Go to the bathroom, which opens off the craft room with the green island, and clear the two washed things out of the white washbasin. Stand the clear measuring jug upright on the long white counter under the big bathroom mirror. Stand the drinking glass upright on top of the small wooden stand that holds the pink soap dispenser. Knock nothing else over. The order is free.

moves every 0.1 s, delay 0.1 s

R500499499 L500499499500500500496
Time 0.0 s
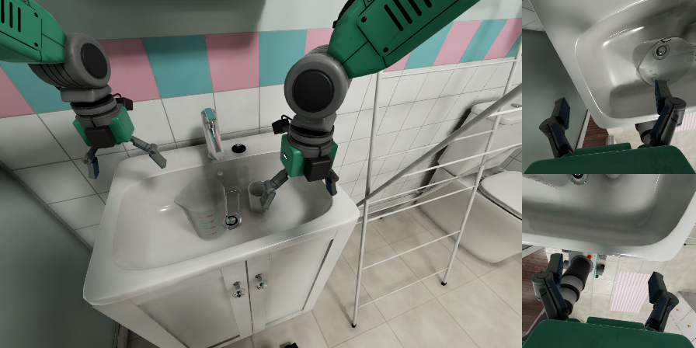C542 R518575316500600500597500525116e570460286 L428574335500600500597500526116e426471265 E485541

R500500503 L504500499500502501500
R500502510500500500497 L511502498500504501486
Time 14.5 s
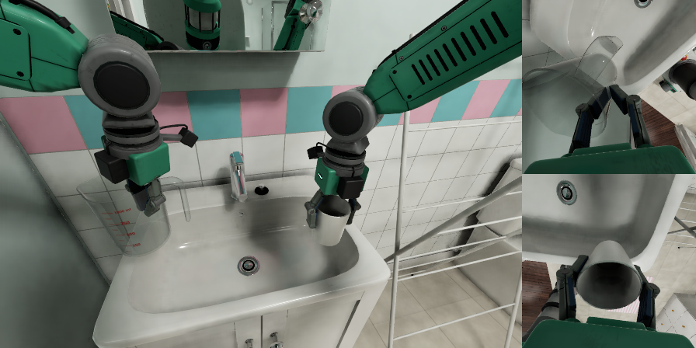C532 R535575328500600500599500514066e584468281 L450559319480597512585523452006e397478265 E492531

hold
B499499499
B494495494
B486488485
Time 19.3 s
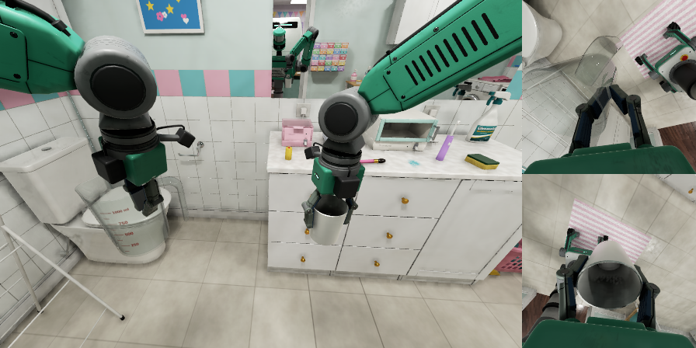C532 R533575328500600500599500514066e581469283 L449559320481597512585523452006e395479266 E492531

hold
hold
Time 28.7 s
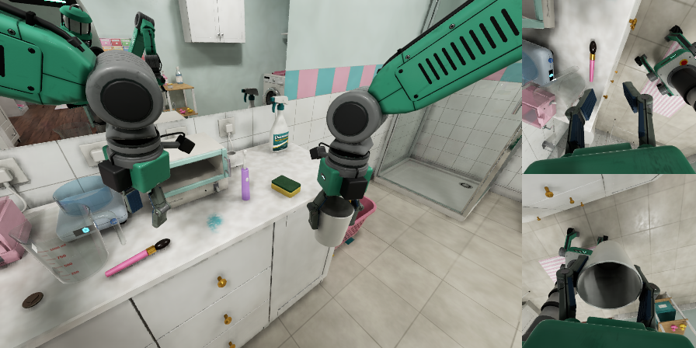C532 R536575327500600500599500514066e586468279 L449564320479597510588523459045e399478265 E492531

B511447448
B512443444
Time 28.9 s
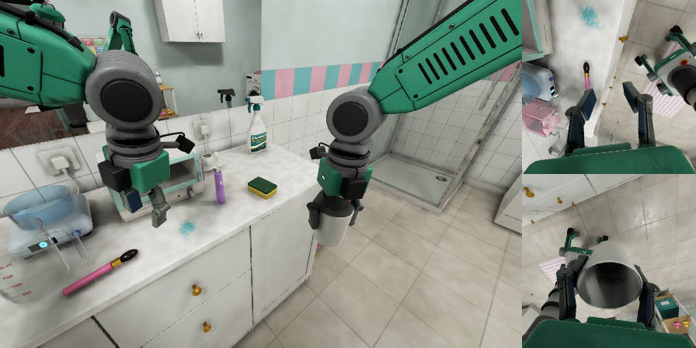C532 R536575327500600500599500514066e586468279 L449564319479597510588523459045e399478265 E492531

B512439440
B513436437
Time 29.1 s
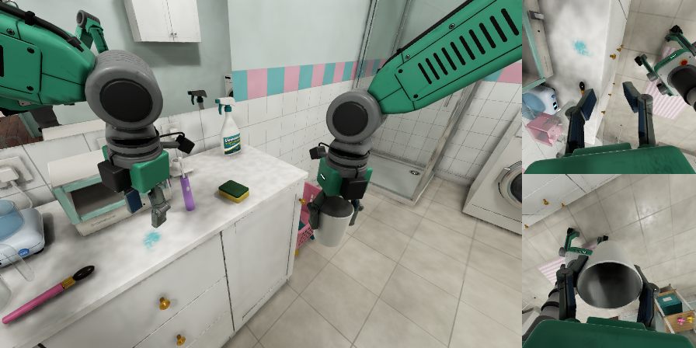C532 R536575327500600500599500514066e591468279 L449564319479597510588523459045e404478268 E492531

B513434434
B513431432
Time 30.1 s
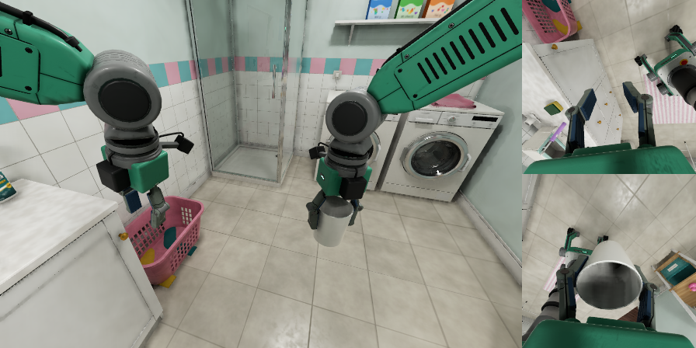C532 R536575326500600500599500514066e585468279 L448564319479597509588523459045e398478264 E492531

B514426427
B513427428
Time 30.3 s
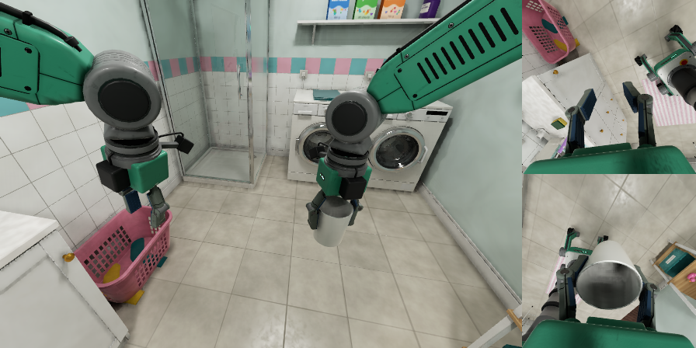C532 R535575326500600500599500514066e590468278 L448564319479597509588523459045e403478268 E492531

B513429430
B513431432
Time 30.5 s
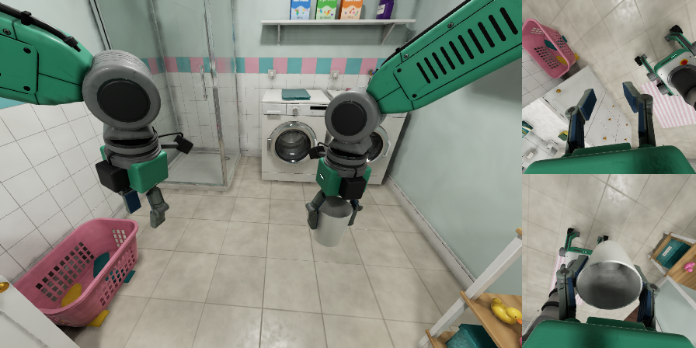C532 R535575326500600500599500514066e585468279 L448564319479597509588523459045e397478264 E492531

B513433435
B512436438
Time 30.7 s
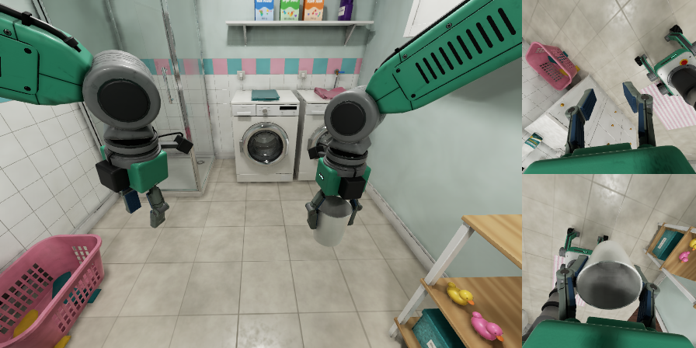C532 R535575327499600500599501514066e583468280 L447563320479597510588524459045e396479265 E492531

B512439440
B512443443
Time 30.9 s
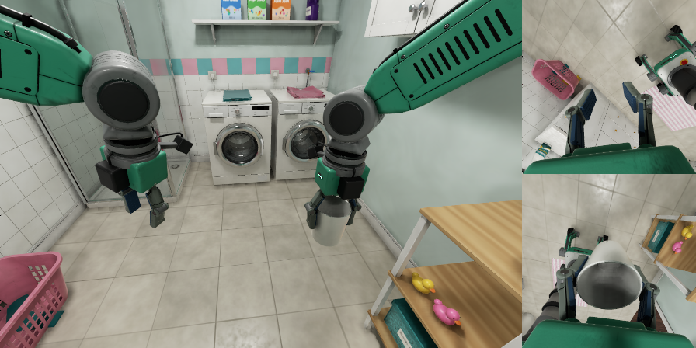C532 R534575327500600500599501514066e583468280 L447564320479597509588523459045e396479264 E492531

B511447446
B510450450
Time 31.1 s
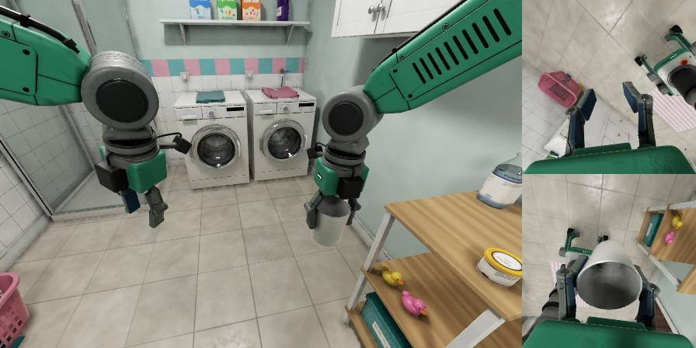C532 R534575327500600500599500514066e586468280 L447563320479597510588523459045e399479268 E492531

B509454455
B509459460
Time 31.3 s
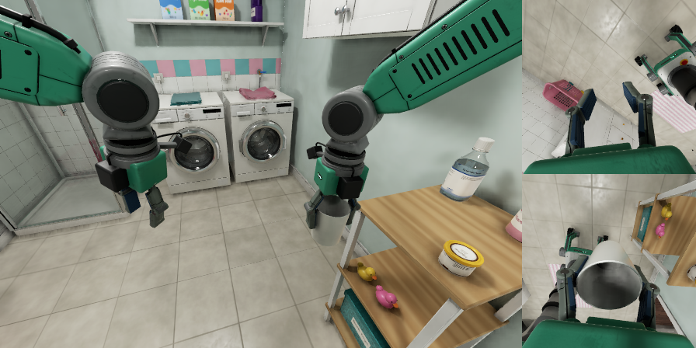C532 R534575327500600500599500514066e586468281 L447563320479597510588523459045e399479268 E492531

B508464464
B507468468
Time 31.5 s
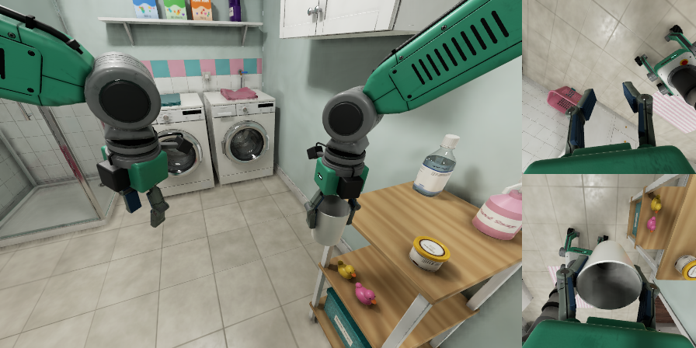C532 R534575327500600500599500514066e583468281 L447564320479597509588523459045e396479266 E492531

B506473473
B505479479
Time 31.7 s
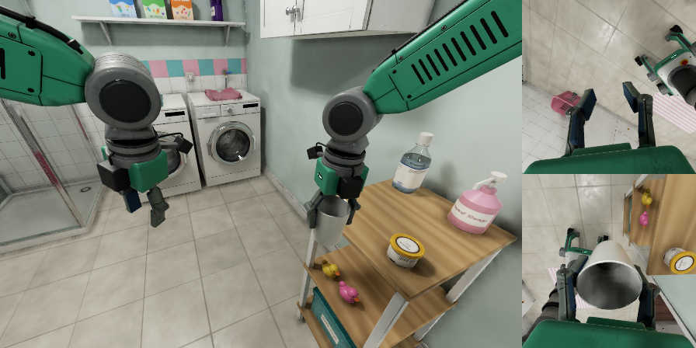C532 R534575328500600500599501514066e584468281 L447564320479597509588523459045e397479267 E492531

B504484484
B503489489
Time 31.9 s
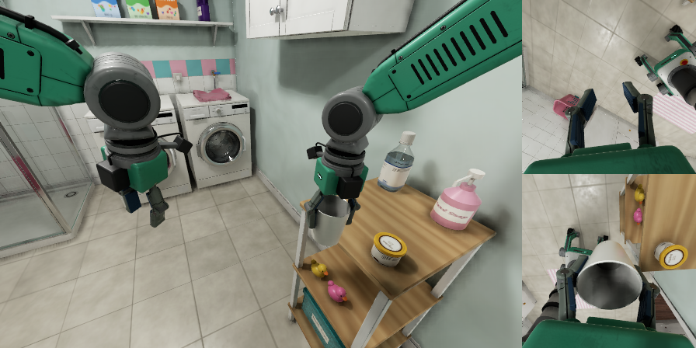C532 R534575328499600500599501514066e582468281 L447563320479597510588523459045e395479266 E492531

hold
hold
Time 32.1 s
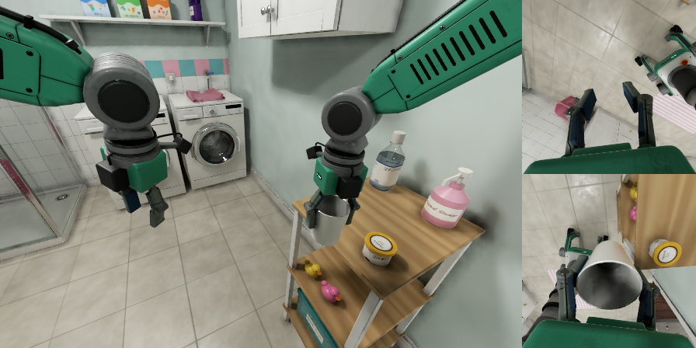C532 R534575328500600500599500514066e582468281 L447564320479597510588523459045e395479266 E492531

hold
hold
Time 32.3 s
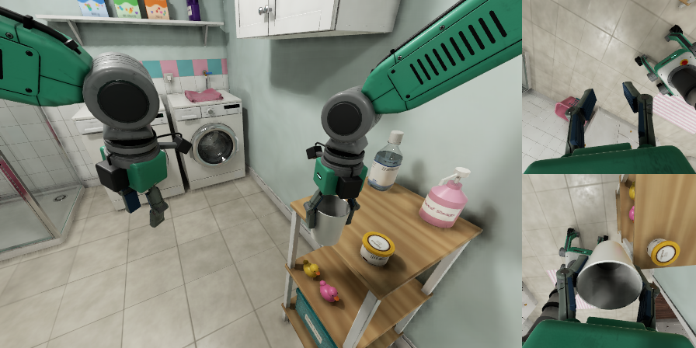C532 R534575328500600500599500514066e582468281 L447564320479597510588523459045e395479266 E492531

hold
hold
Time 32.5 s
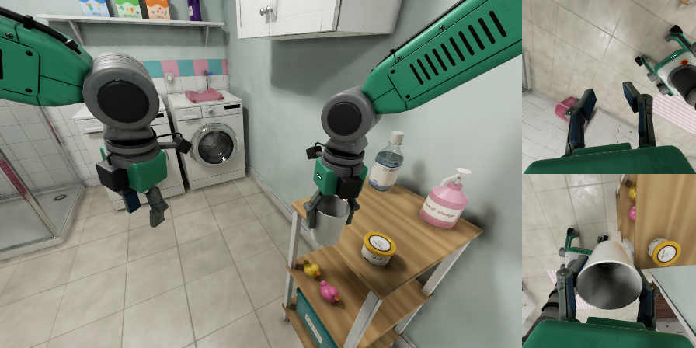C532 R534575328500600500599500514066e583468281 L447564321479597510588523459045e396479266 E492531

R506500506
R511501514
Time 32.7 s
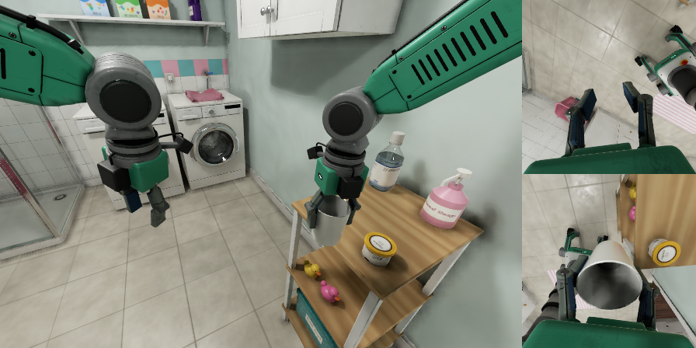C532 R535575328500600500599500514066e584469282 L448564321479597510588523459045e397479266 E492531

R518504526
R524506534
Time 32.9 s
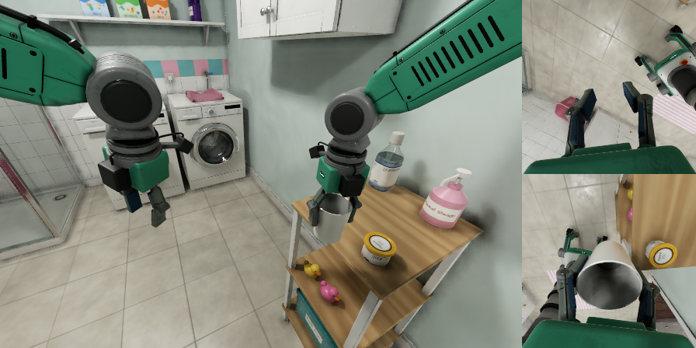C532 R538576332500600500599500514066e586471284 L448564321479597510588523459045e397479266 E492531

R529507540
R531507542
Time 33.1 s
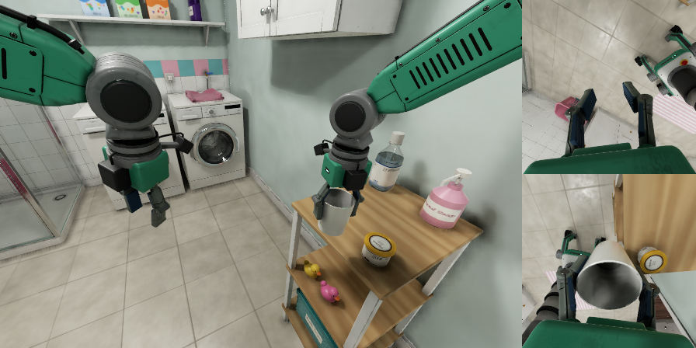C532 R542577338500600499599500514066e588473286 L448564321479597510588523459045e397479266 E492531

R532507542e514525522
R531508542e513526522
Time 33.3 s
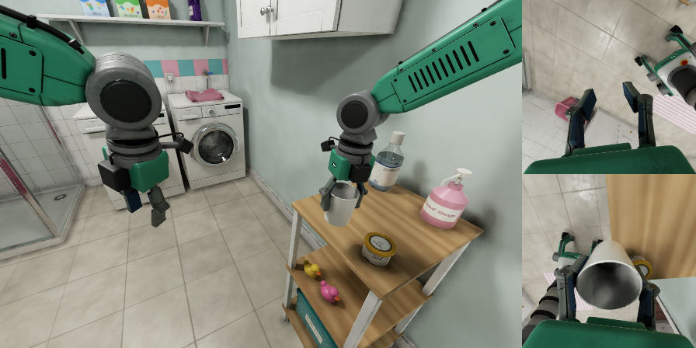C532 R550580349500600499599501514066e592480293 L448564321479597510588523459045e397479266 E492531

R531508543e510527522
R530508543e507528522
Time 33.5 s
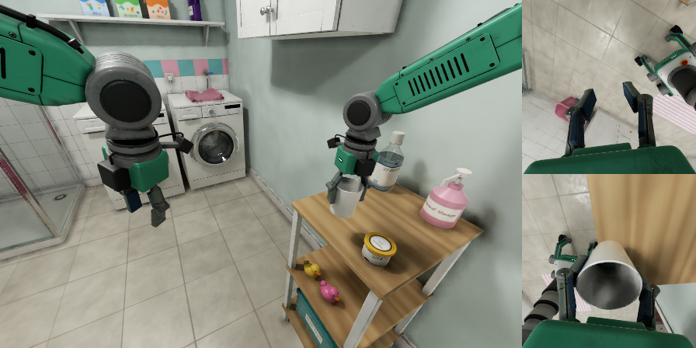C532 R555581356500600499599501514066e594482295 L447564321479597510588523459045e397479266 E492531

R528511540e504530522
R525516536e502532522
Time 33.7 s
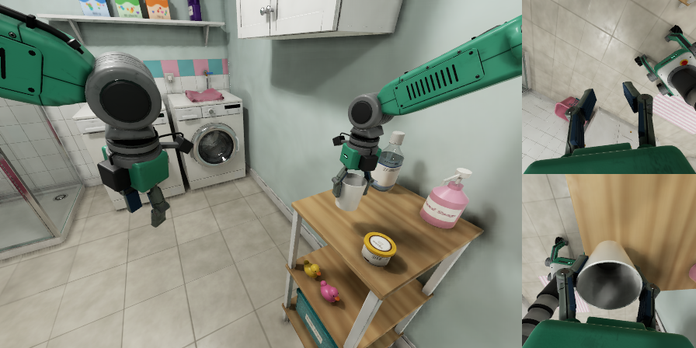C532 R561584365500600499599501514066e596488299 L447564320479597510588523459045e397479266 E492531

R517525525
R509531513
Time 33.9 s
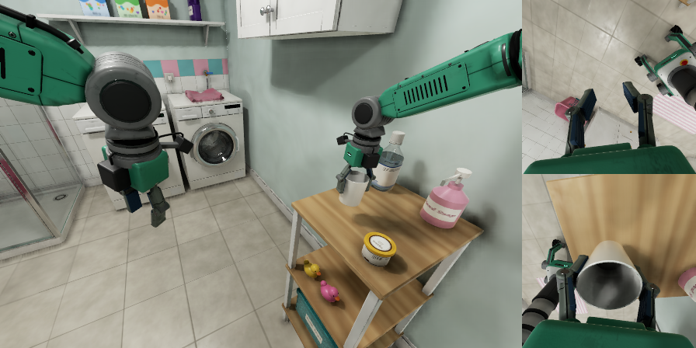C532 R568589375500600499599500514066e597497305 L447563320479597510588523459045e397479266 E492531

R502528504
R499520500
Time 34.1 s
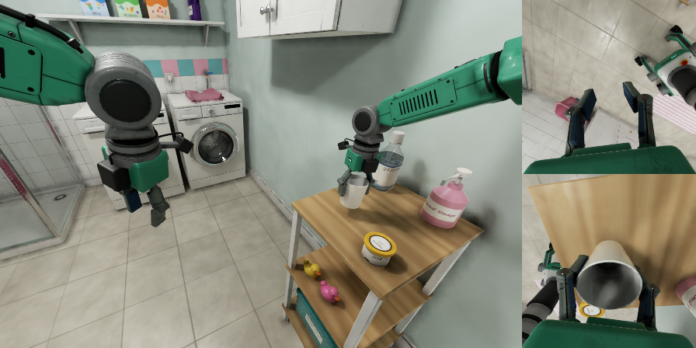C532 R570595377500600499599500514066e596499306 L447563320479597510588523459045e397479266 E492531

R498515498
R499512498
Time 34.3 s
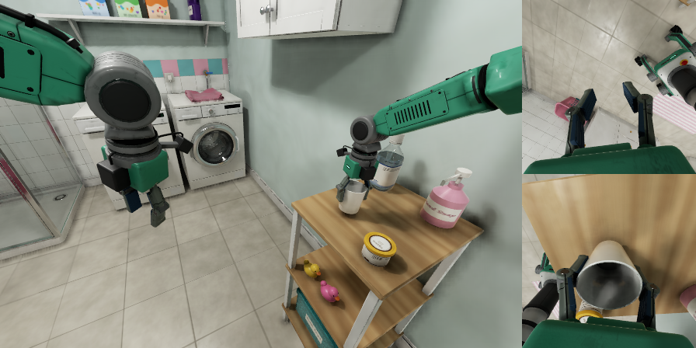C532 R570600377500600500599500514066e596502308 L447563320479597510588523459045e397479265 E492531

R499506498
hold
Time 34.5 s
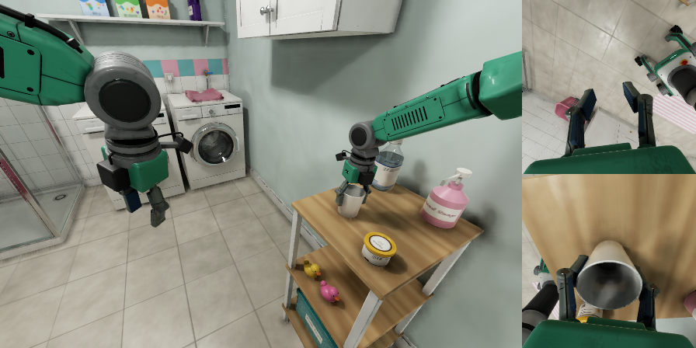C532 R570603377500600500599500514066e595503309 L447563320479597510588523459045e397479266 E492531

hold
R498502498500500500529
R497502498 L499499499
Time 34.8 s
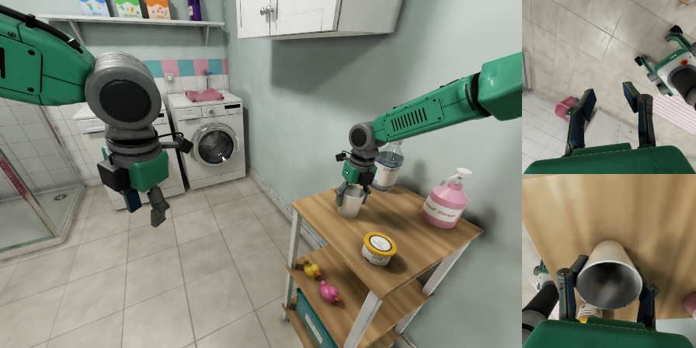C532 R570603377500600500599500514066e595503309 L447563320479597510588523459045e397479266 E492531

R496496498
R496486498
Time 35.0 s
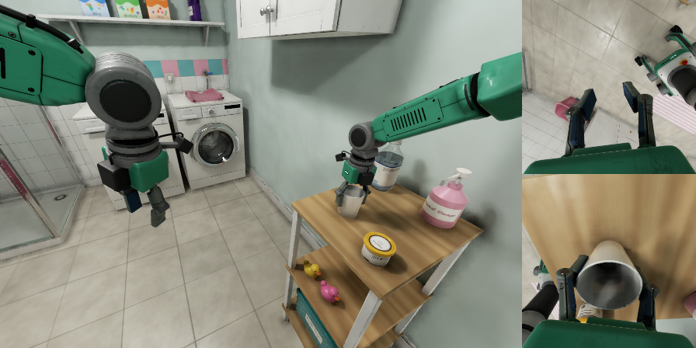C532 R569603377500600500599500514070e595504309 L447563320479597510588523459045e397479266 E492531

R498470499
R499459496
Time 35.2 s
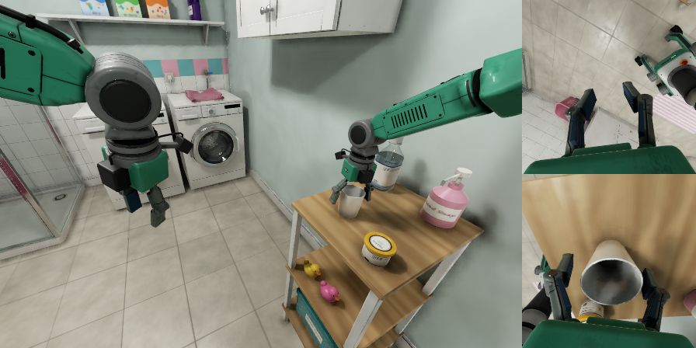C532 R569598377500600500599500514098e595500307 L447564320479597510588523459045e397479266 E492531

R495458487e504479486
R490462477e505476483
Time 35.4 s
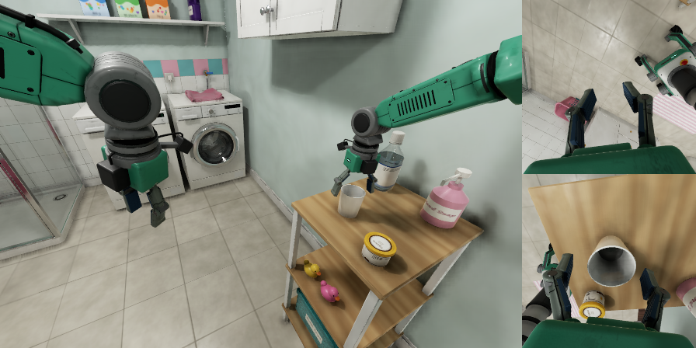C532 R568589375500600500599500514098e596495304 L447563320479597510588523459045e397479266 E492531

R485472465e503474480
R482480457e501473479
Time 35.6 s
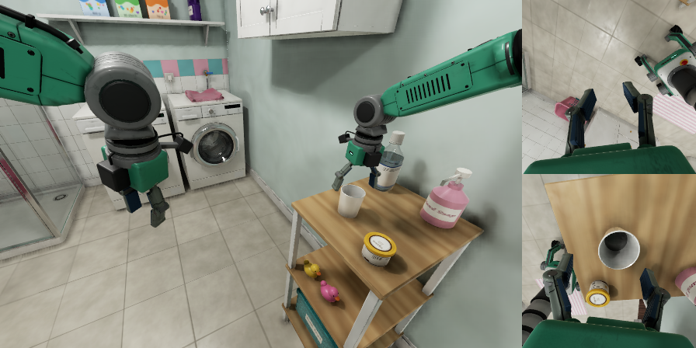C532 R565583369500600500599500514098e597489299 L447564320479597510588523459045e397479266 E492531

R480484453e500474478
R480484454e498476478
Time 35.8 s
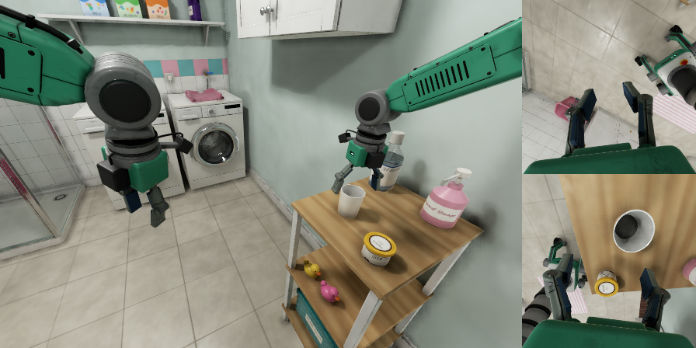C532 R561580359500600501599500514098e597483294 L447564320479597510588523459045e397479266 E492531

R481486455e497479479
R482487459e497482481
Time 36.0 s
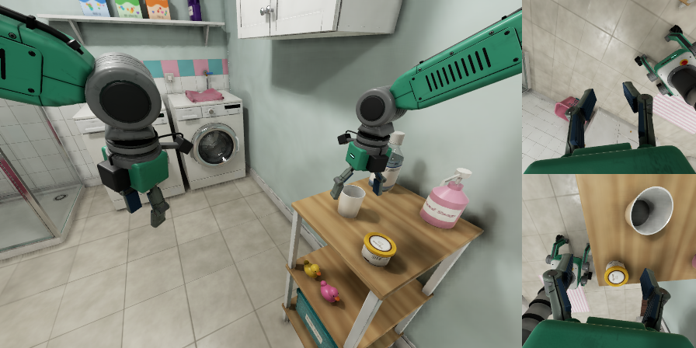C532 R559578352500600501599500514098e597480291 L447564320479597510588523459045e397479266 E492531

R486489468e497487486
R491492478e498493492
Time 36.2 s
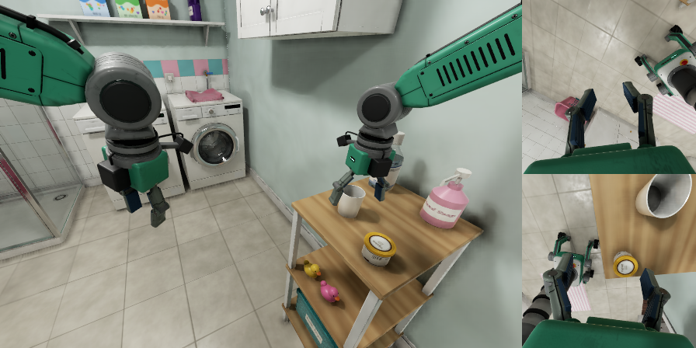C532 R555575344500600501599500514098e597476286 L447564321479597510588523459045e397479266 E492531

R495496489
R498498496
